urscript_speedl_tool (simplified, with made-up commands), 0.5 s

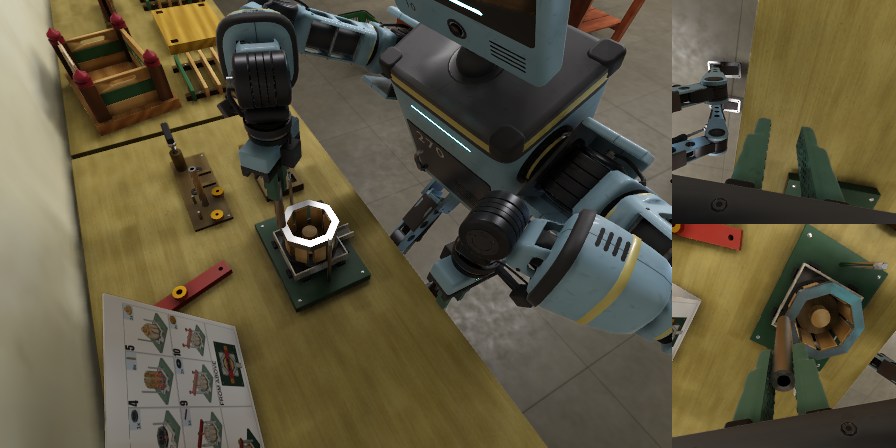R -90 477 448, 0 100 0, 37 0 93, 16. L 219 584 296, 0 100 0, -89 0 -46, 24. Base. Camera 1566, 2 79 61, 100 -3 0

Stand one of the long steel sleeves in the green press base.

right: speedl(in_tool([-0.182, -0.011, -0.068, 0.00, 0.00, 0.00]), a=5)
right: rq_move(254)
left: speedl(in_tool([0.000, 0.000, 0.000, 0.00, 0.00, 0.00]), a=5)
left: rq_move(199)
set_base([0.000, 0.000, 0.000])
